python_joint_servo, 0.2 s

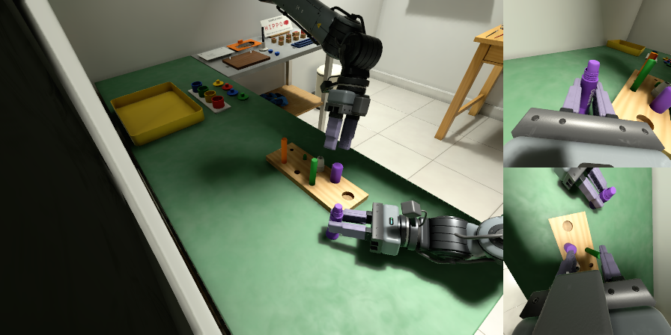R joints 23 50 -99 127 23 -62 -13, 244 -97 149, 42 23 -88, 91 -6 41, 46. L joints -9 6 -12 60 -48 24 154, 358 15 54, 57 -81 -14, -82 -58 0, 25. Torso joints 583. Base. Camera 674 212 535, -38 -64 -67, -82 56 -8
right.servo_j([0.403, 0.867, -1.729, 2.213, 0.394, -1.090, -0.223])
right.gripper.move(0.046)
left.servo_j([-0.156, 0.102, -0.202, 1.040, -0.831, 0.414, 2.691])
left.gripper.move(0.025)
torso.move(0.583)
base.move(0.000, 0.000, 0.000)

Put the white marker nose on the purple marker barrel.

right.servo_j([0.326, 0.895, -1.498, 2.212, -0.121, -1.127, 0.014])
left.servo_j([-0.157, 0.102, -0.201, 1.041, -0.831, 0.414, 2.691])
left.gripper.move(0.000)
